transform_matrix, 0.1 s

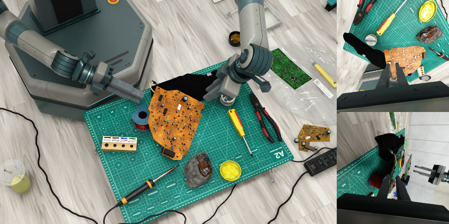R 445 24 379, 64 64 -42, 24 35 91, 22. L 586 206 442, -32 -24 -92, 64 -77 -2, 20. Base. Camera 1090 -295 1584, -40 27 -88, 53 85 2
right matrix: -0.727 0.245 0.642 0.445 0.684 0.346 0.643 0.024 -0.065 0.906 -0.419 0.379; gripper: 0.022
left matrix: 0.701 0.637 -0.321 0.586 0.590 -0.770 -0.241 0.206 -0.401 -0.021 -0.916 0.442; gripper: 0.020
base: 0.000 0.000 0.000

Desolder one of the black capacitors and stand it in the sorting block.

right matrix: -0.871 0.035 0.489 0.465 0.411 0.595 0.691 -0.022 -0.267 0.803 -0.533 0.400
left matrix: 0.701 0.638 -0.319 0.572 0.591 -0.770 -0.241 0.195 -0.399 -0.020 -0.917 0.400
